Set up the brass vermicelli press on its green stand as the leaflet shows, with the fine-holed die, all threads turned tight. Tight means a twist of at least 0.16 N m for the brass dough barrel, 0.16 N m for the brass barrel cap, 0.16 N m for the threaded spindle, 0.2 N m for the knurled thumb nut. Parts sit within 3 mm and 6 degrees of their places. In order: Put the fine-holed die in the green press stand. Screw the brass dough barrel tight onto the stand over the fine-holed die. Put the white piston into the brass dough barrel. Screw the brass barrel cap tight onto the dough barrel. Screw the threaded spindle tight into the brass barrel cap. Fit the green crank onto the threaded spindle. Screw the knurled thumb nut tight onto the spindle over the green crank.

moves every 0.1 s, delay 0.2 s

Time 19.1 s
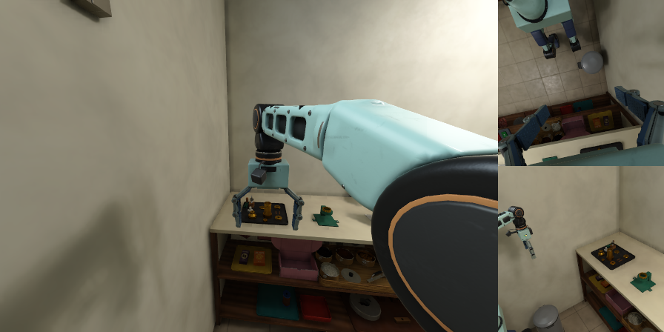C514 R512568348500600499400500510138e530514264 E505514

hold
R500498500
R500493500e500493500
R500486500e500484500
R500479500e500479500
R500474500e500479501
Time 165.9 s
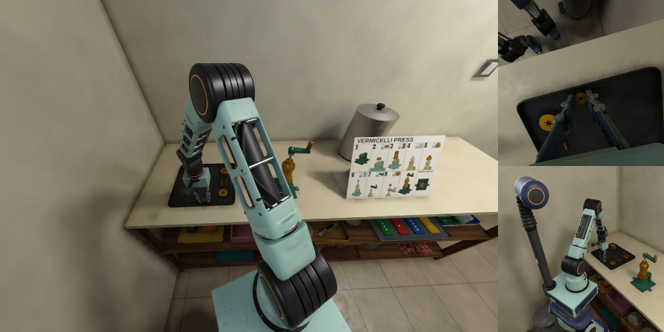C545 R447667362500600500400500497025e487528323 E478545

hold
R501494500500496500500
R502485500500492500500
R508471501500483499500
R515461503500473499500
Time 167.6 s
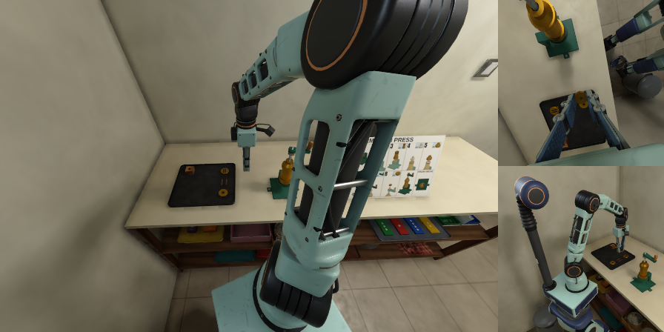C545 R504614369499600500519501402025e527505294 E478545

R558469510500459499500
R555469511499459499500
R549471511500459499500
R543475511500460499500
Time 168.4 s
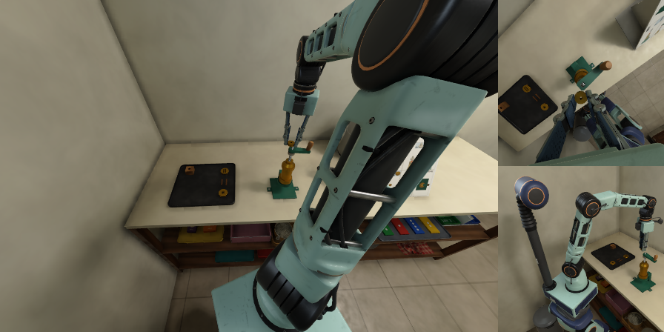C545 R543593377499600500596501473025e538505290 E478545

hold
hold
R501503503500497499500
R503507506500494499500
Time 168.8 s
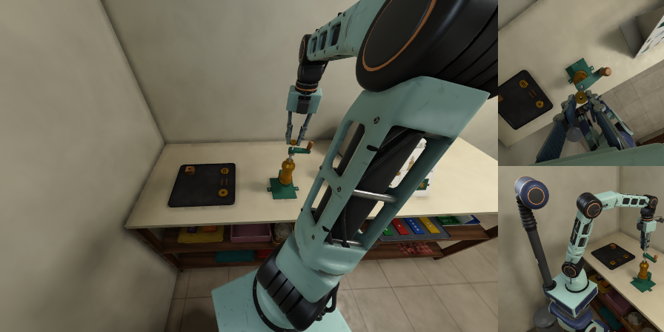C545 R543593377500600500597500475025e538505291 E478545

R503509506501494500500
R503510505501495500500
R501508502
R500507501
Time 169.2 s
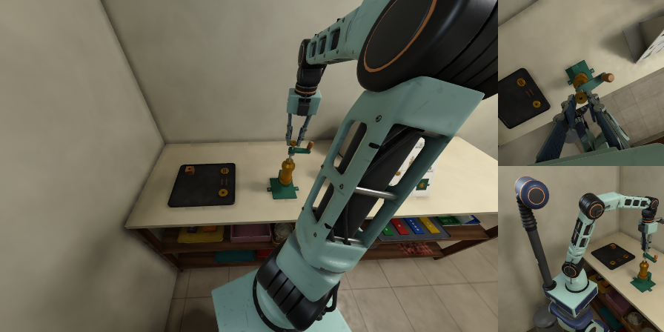C545 R544597379501600500599500483025e540507293 E478545

R500506500
R500506500
R500505500
R500504500500502500500
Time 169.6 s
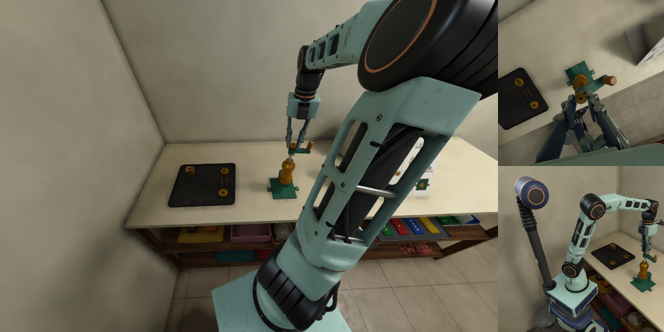C545 R544599379501600501599499483025e541507294 E478545

R500502500500512500500
R500502500500524500500
R500502500500539500500
R500502500500550500500
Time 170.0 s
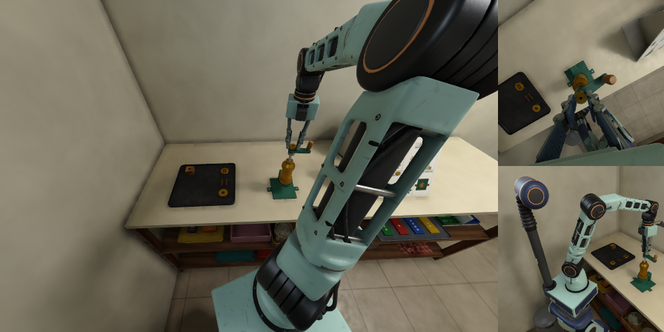C545 R544600379501600500594499466025e540507294 E478545

R500501500500554501500
R500501500501556501500
R500501500501555500500
R500501500500556500500
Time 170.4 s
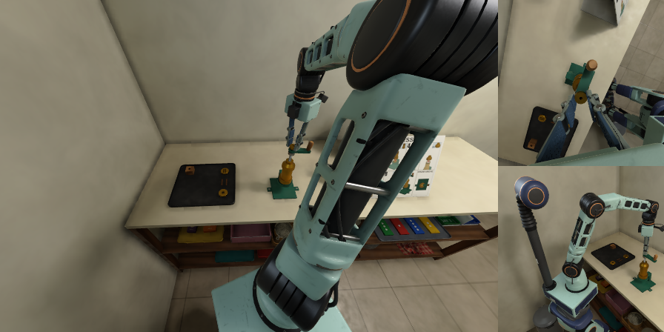C545 R544600379500600500544500410025e537506294 E478545

R500501500500555501500
R500500500500555501500
R500500500500556501500
R500500500500556500500
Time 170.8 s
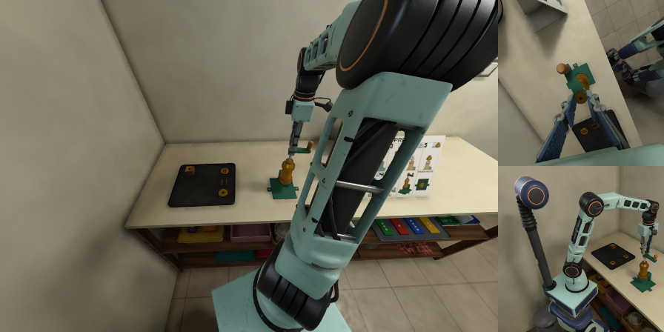C545 R544600380500600499464500407025e534506295 E478545

R500500499500555500500
R500500499501555501500
R500500499501555501500e499500499
R500500499500555501500
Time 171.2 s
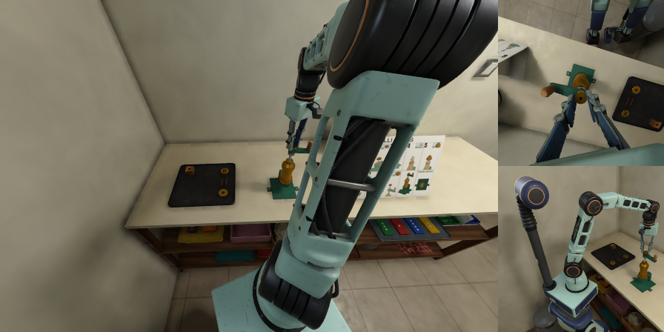C545 R544600380500600500407500463025e531506295 E478545

R500500499500555501500
R500500499500555501500
R499500499500555501500
R499500499500555501500
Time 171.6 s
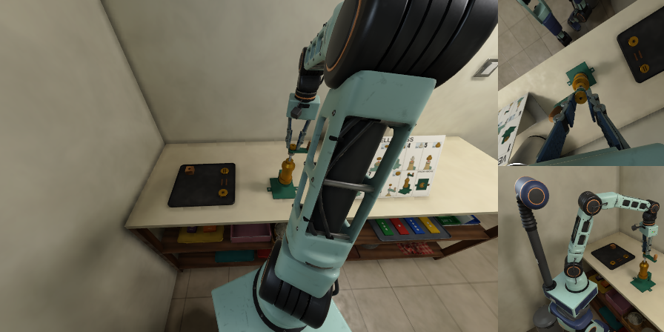C545 R545600380500600500410500543025e530506295 E478545

R499500499500555501500
R499500499501555501500
R499500499501555501500
R499500499501555501500
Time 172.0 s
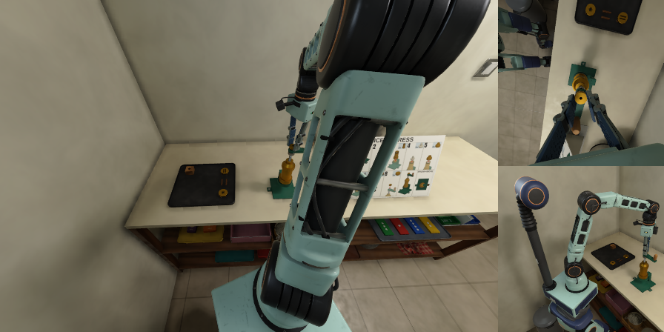C545 R545600379500600500470500595025e528506296 E478545

R499500500501555501500
R499500500501555501500
R499500500501555501500
R499500500501555501500
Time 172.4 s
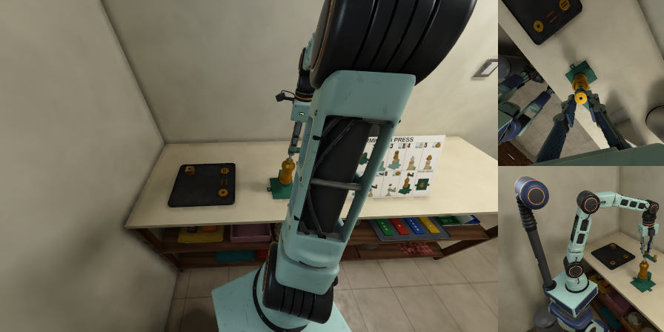C545 R545600379500600501549499587025e526505296 E478545

R499500500501555501500
R499500500500553501500
R499500500500544501500
R499500500500533500500e501500500
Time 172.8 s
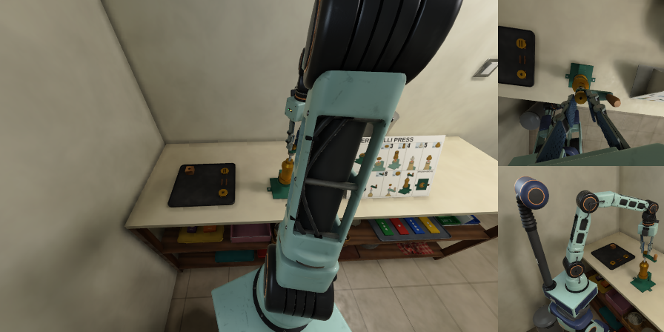C545 R544600379501600501599499516025e524505296 E478545

R499500500500518500500
hold
hold
R500500500500500500512
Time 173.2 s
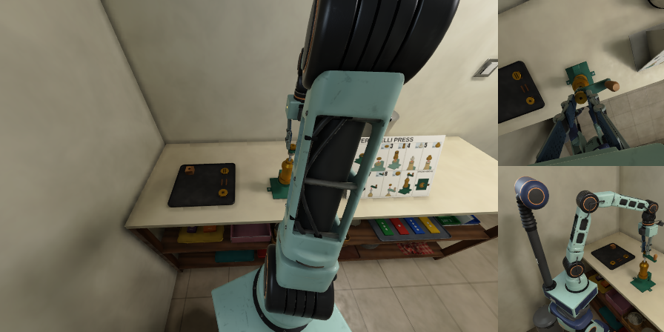C545 R544600379501600500600499493025e524505296 E478545

hold
hold
hold
R500500500500498500500
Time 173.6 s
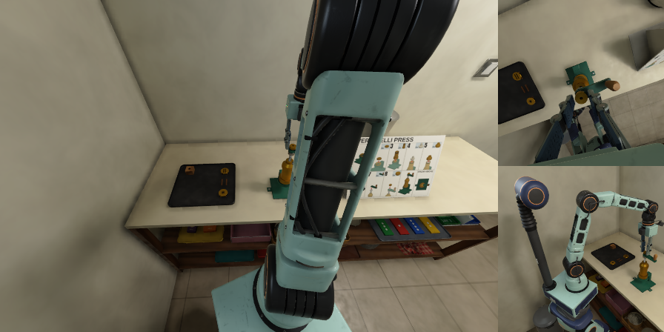C545 R544600379501600500600499493037e524505296 E478545

R500500500500488500500
R500500500500475500500
R501500500500461500500
R500500500500451500500
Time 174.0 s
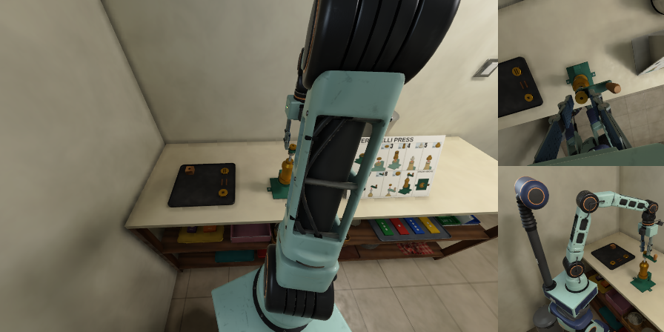C545 R544600379501600501599499512037e524505296 E478545

R500500500500446499500
R500500500499445499500
R500500500499445499500
R500501501500446500500
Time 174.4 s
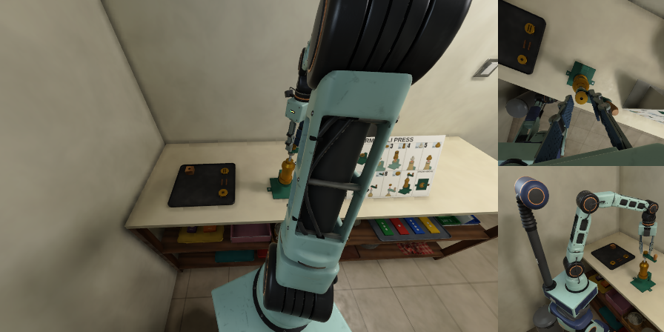C545 R544600379501600500554499584037e526505296 E478545

R500500500500446500500
R500500500499445499500
R500500500499445499500
R500500500500444500500e508500499
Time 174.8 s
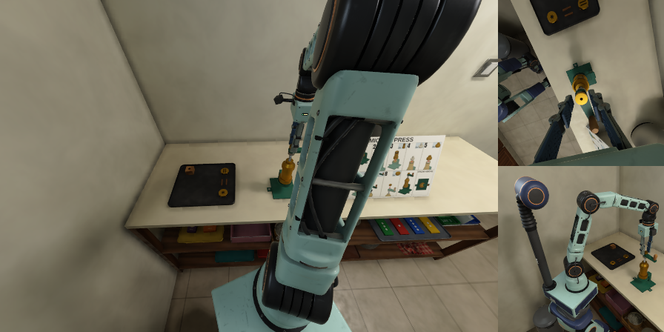C545 R544600379500600500476500597037e527505296 E478545

R500500500500445500500
R501500500500445499500
R499500500500445499500
R500500500499445499500
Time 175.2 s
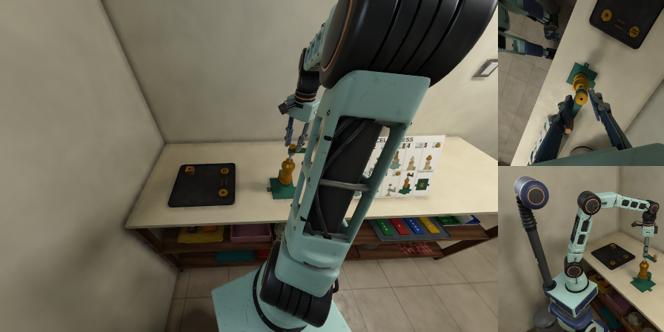C545 R544600379500600500418500558037e530506295 E478545

R500500500499446499500
R500501500500445500500
R500501500500444500500
R500500500500445499500
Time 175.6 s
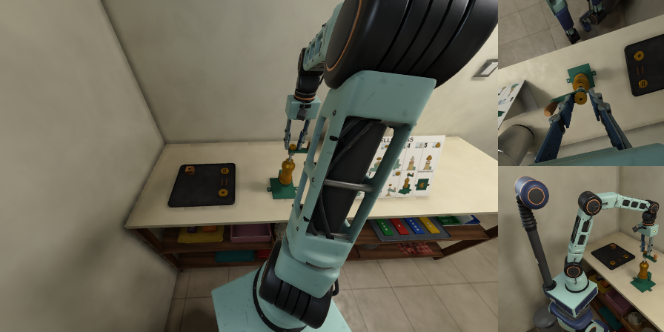C545 R544601379500600500402500479037e531506295 E478545

R500500500500445499500e508501499
R500500500499445499500
R501500500499445499500
R499500500500445500500
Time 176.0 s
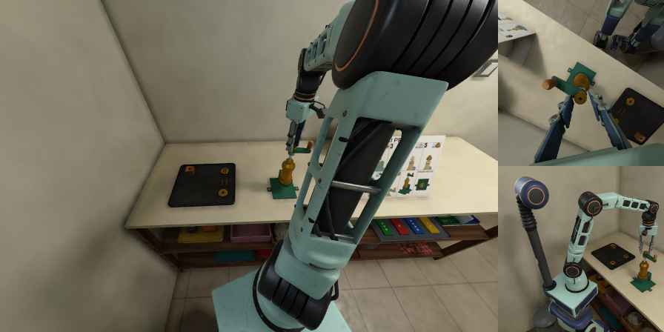C545 R544601379500600500449500414037e534506295 E478545

R500500500500446500500
R501500500500446499500
R500500500500445499500
R499500500499445500500
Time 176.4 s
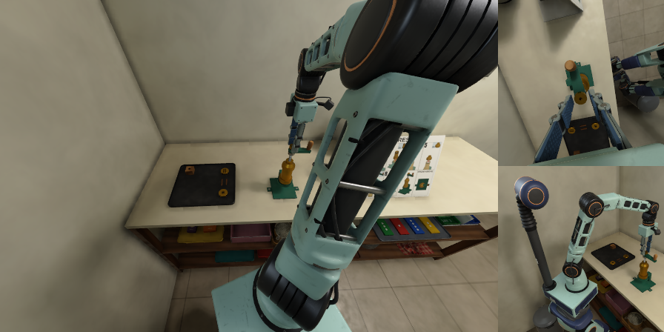C545 R544601379500600500528500404037e536506295 E478545

R500501500499445500500e511502500
R501501500500448500500
R501500500500456499500
R499500500500467499476
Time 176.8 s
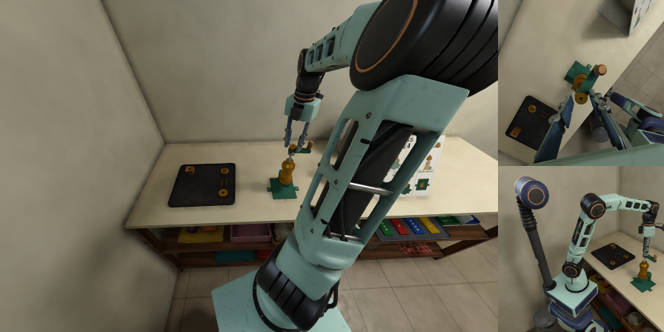C545 R544601379500600500589500454037e540507294 E478545

R499500500500483500500
hold
R500500500500499500500
R500500500500502500500
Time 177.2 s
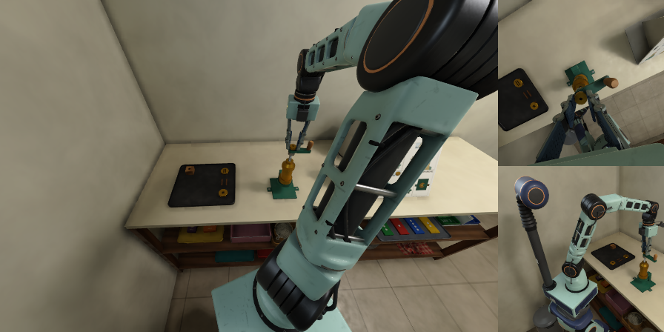C545 R544601379500600500598500483026e541507294 E478545

R500500500500512500500
R500500500500524500500
R500500500500539500500
R500500500501550501500
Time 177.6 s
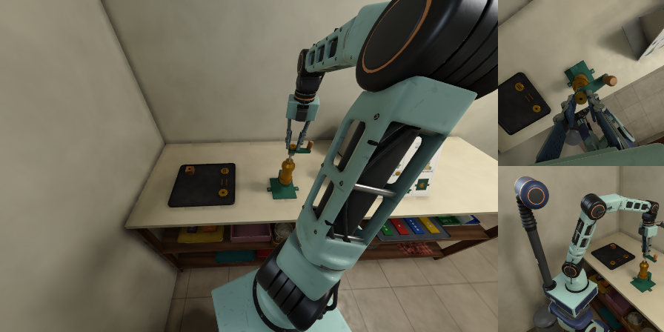C545 R544601379500600500594500466026e540507294 E478545

R500500500501554501500
R500500500500555501500
R500500500500555500500
R500499500500555500500
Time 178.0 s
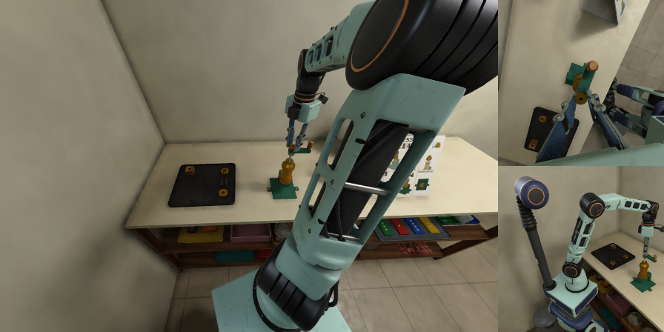C545 R544601379500600500543500410026e537507295 E478545

R500499500501555500500
R500499500501555501500
R500499499501555501500
R500499499500555500500
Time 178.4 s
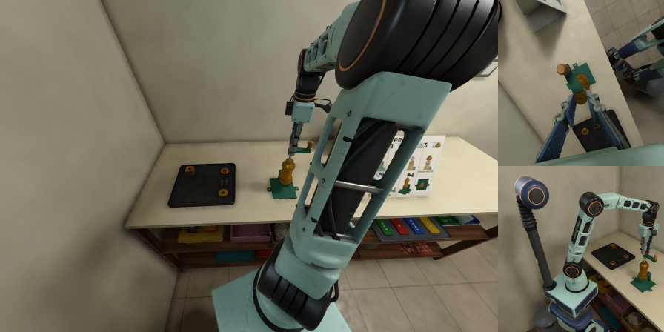C545 R544601379500600500463500407026e534506295 E478545

R500499499500555500500e498500501
R500499499500555500500
R500499499500555501500
R500499499500555501500
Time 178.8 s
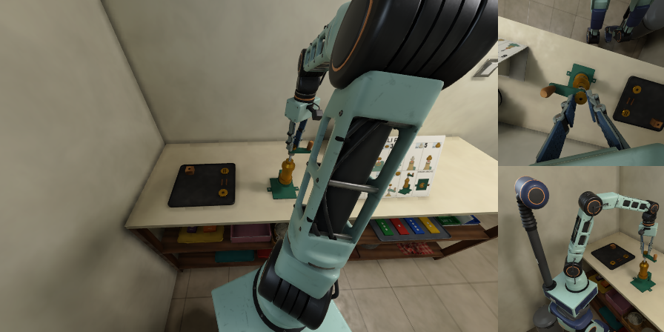C545 R544601379500600500407500463026e532506295 E478545

R500499499500555501500
R499499499500555501500
R499499499500555500500
R499499499500555501500
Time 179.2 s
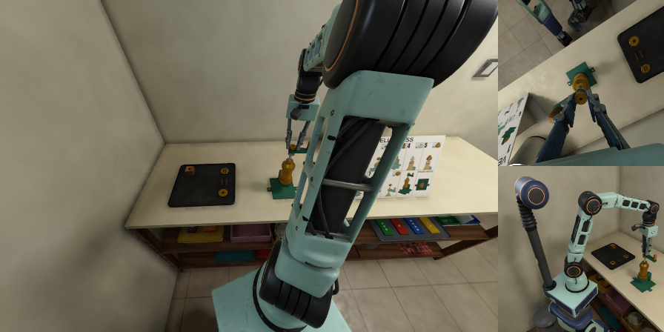C545 R544601379500600500410500543026e530506296 E478545

R499499499501555501500
R499500499501555501500
R499500499500555501500
R499500500500554501500
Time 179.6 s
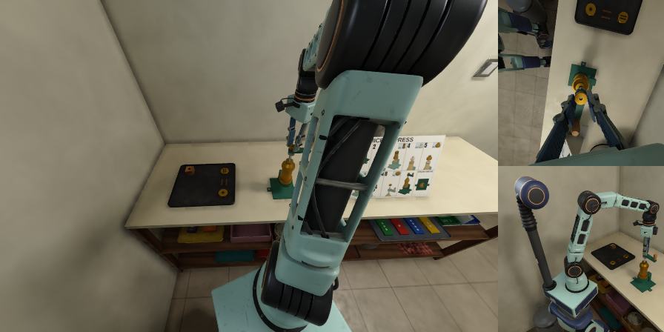C545 R544601379500600500471500596026e528506296 E478545

R499500500500555501500
R499500500500555500500
R499500500500555500500
R499500500500555501500e499500499
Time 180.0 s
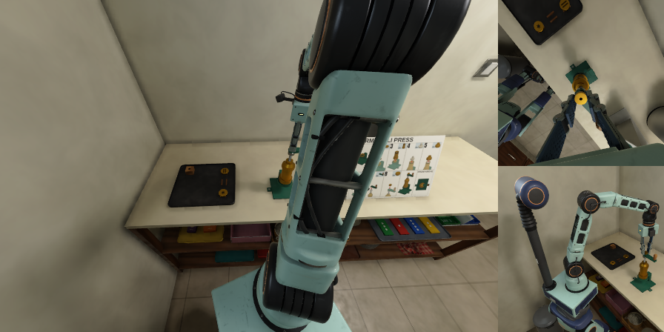C545 R544601379500600500559500581026e526506297 E478545

R499500500501555501500
R499500500501553501500
R499500500500544501500
R499500500500533501500
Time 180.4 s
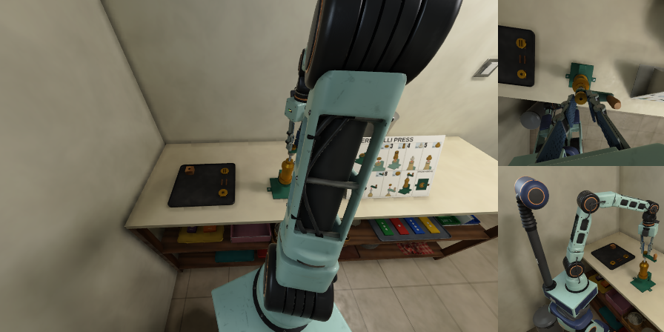C545 R544601379500600500599500516025e524506297 E478545

R500500500500518500500
R499500500500506500500
hold
hold
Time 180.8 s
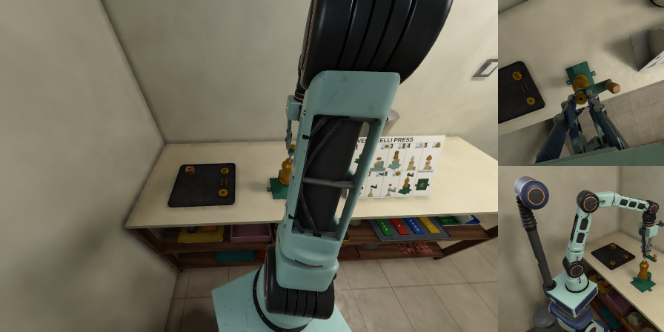C545 R544601379500600500600500493025e524506297 E478545

R500500500500500500512
hold
hold
hold
R500500500500493500500
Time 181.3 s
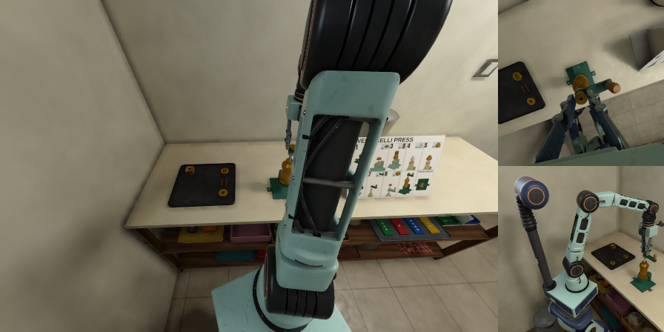C545 R544601379500600500600500493037e524506297 E478545

R500500500500482500500
R500499500500469500500
R500499500500456500500
R500500500500447499500
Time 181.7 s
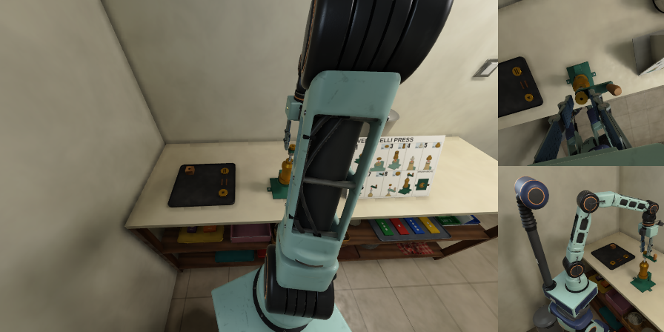C545 R544601379500600500598500518038e524506297 E478545

R500500500500445499500
R501500500500446499500
R500500500499445500500
R500500500499445500500e508500500
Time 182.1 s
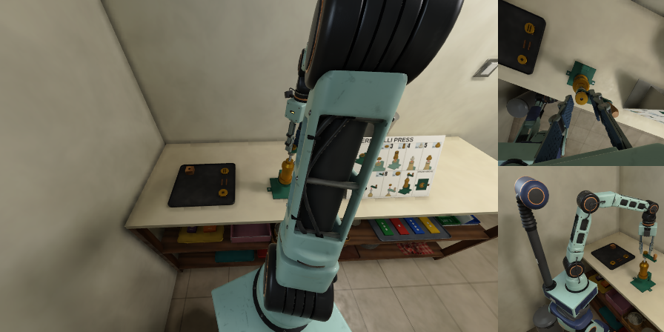C545 R544601379500600500555499583038e525505296 E478545

R500500500500445499500
R501500499500445499500
R499500500500446500500
R500500501500446500500
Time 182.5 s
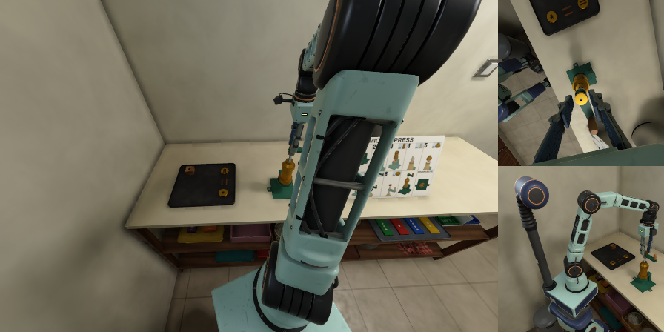C545 R544601379500600500476500597038e528506296 E478545

R500500500500445499500
R500500500500445499500
R500500500499446499500
R500501500499445499500
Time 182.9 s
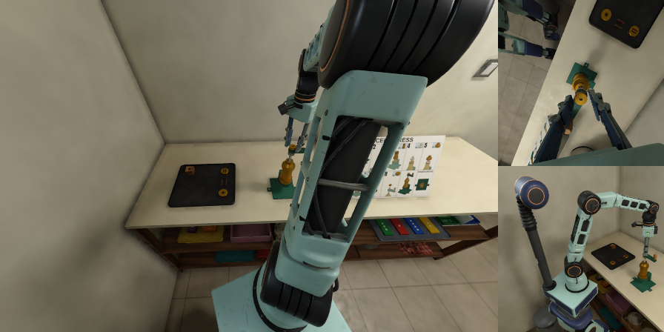C545 R544601379500600501419500558038e529506295 E478545

R500501500500445500500
R500500500500445500500e508501499
R501500500499445499500
R501500500499445499500
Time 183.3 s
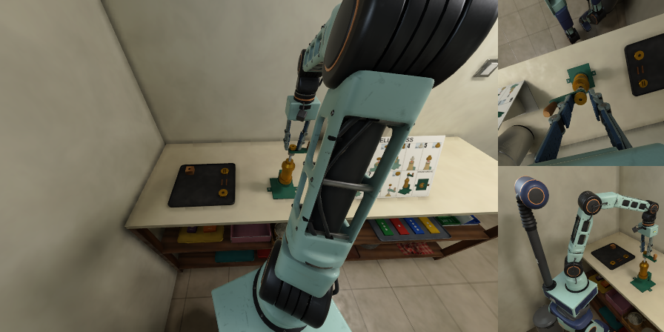C545 R544601379500600500402500480038e532506295 E478545

R499500500500445500500
R500500500500446500500
R500500500500445499500
R500500500500445499500
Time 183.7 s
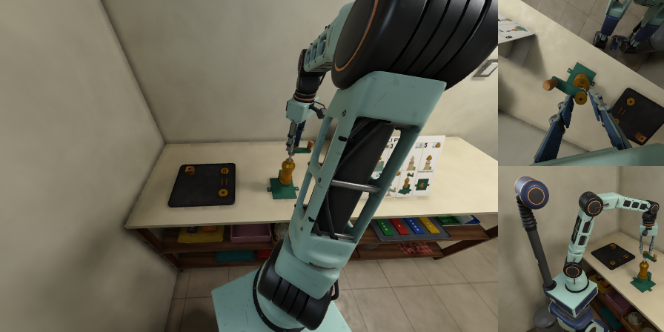C545 R544601379500600500457500410038e534506295 E478545

R500500499500445499500e509501499
R500500499499446500500
R500500500499446500500
R500500501500445500500
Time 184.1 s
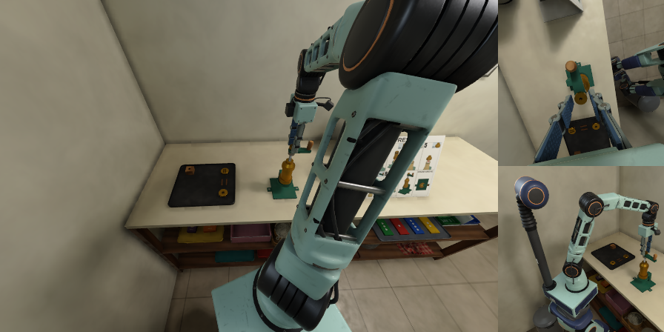C545 R544601379500600500536500407038e537507295 E478545

R500500500500445499500
R500500500500451499500
R500501500500462500500
R501501500500476500476
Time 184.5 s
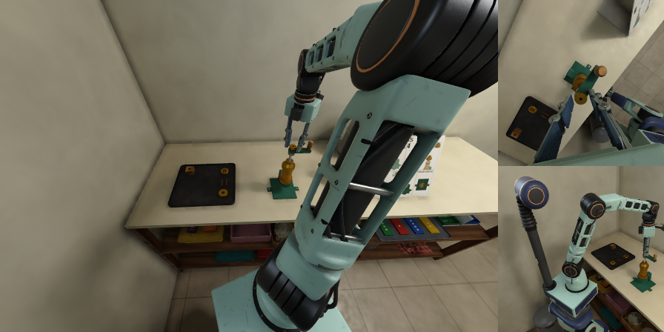C545 R544601379500600500592500460038e540507294 E478545

R500500500500489500500
hold
hold
hold
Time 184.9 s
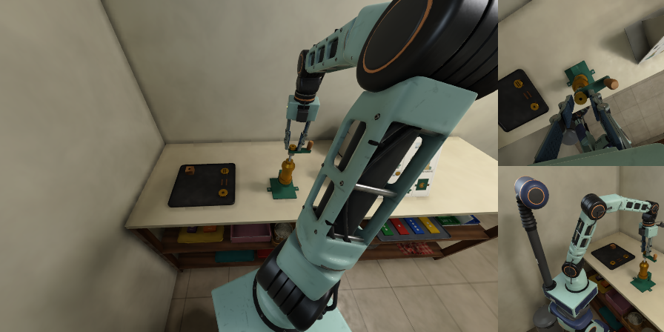C545 R544601379500600500598500482026e541507294 E478545

hold
R500500500500507500500
R500500500500518500500
R500500500500532500500
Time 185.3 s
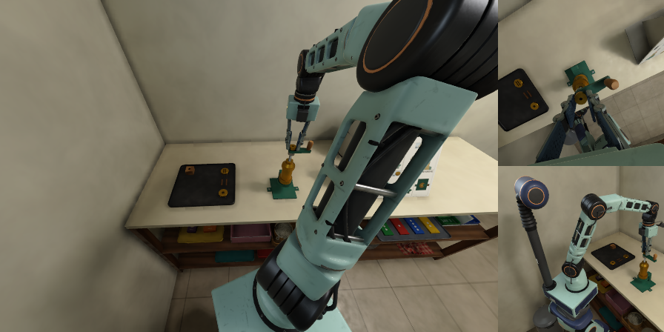C545 R544601379500600500598500481026e541507294 E478545

R500500500500545500500
R500500500500552501500
R500500500501555501500
R500500500501555500500
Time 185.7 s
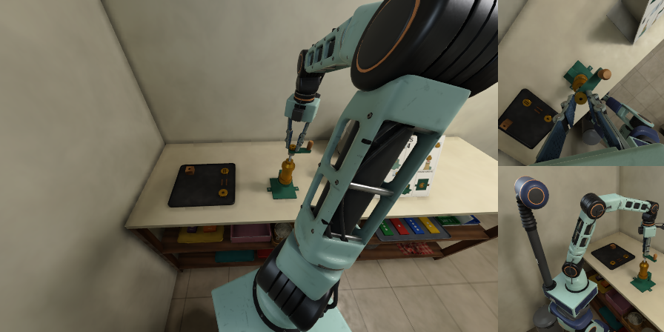C545 R544601379500600500574500433026e538507295 E478545

R500500500501555500500
R500500500500554501500
R500500500501555501500
R500500499501555500500
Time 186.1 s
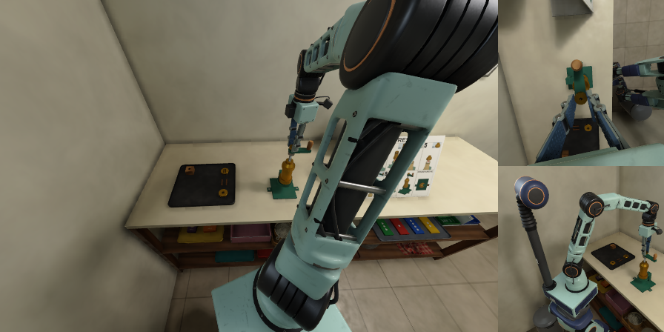C545 R544601379500600500492500400026e535506295 E478545

R500500499500555500500e498500500
R500500500500554501500
R500500499500555501500
R500500499500555500500
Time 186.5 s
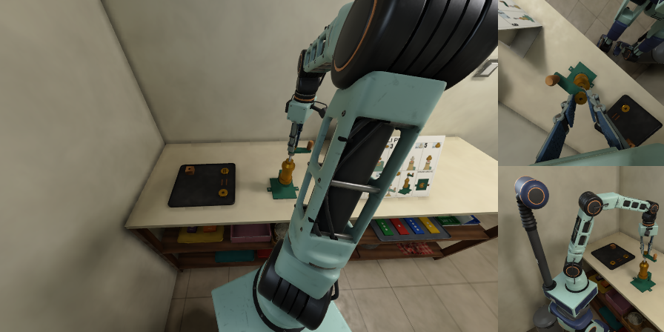C545 R544601379500600500428500430026e533506295 E478545

R500500499500554501500
R500500499500555501500
R499500499500556501500
R499500499500555501500
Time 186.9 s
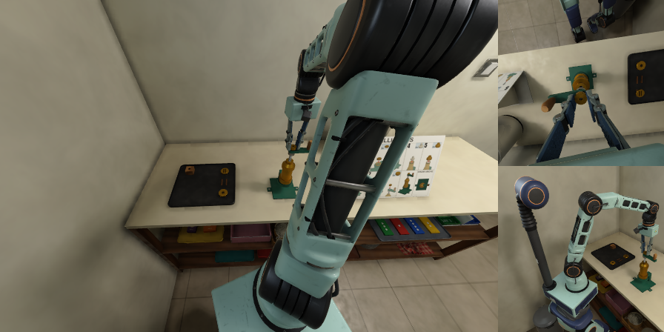C545 R544601379500600500400500505026e531506296 E478545

R499500499500555501500
R499500499500554501500
R499500499501555501500
R499500499501555501500
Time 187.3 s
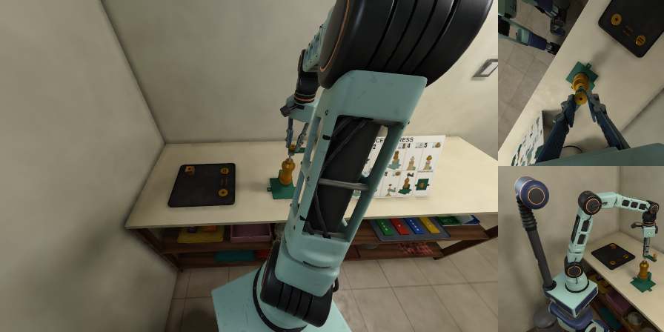C545 R544601379500600500435500576026e528506296 E478545

R499500500500555501500
R499500500500556501500
R499500500501554501500
R499500500501554501500e499500499
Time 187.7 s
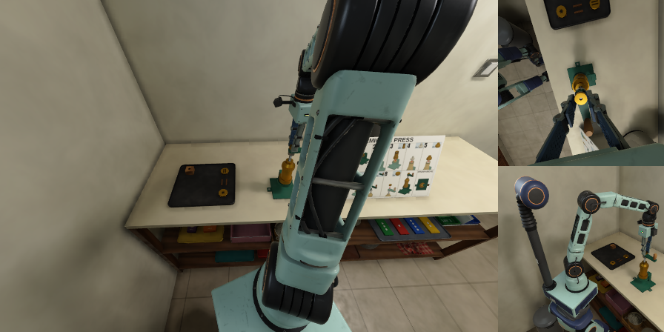C545 R544601379500600500523500597026e526506297 E478545

R499500500500555501500
R499500500500556501500
R499500500500556500500
R499500500500549500500
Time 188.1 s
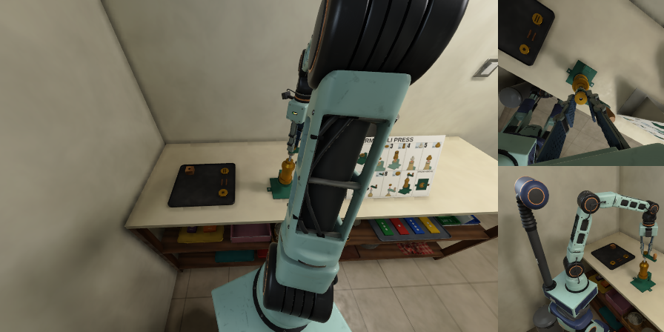C545 R544601379500600500581500559026e525506297 E478545

R499500500500539501500
R500500500500525501500
R499500500500511500500
hold
